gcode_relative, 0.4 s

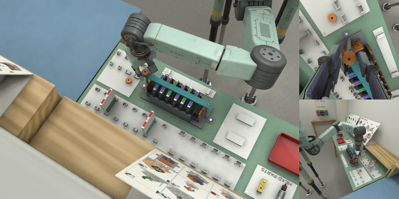R 578 -266 142, 0 0 -100, -80 60 0, 32. Base. Camera 1029 35 1146, -33 -22 -92, -39 92 -9

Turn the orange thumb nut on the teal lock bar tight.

G91 G1 X0.2 Y-0.3 Z-0.5 A0.1 B0.1 C18.2 S0.4
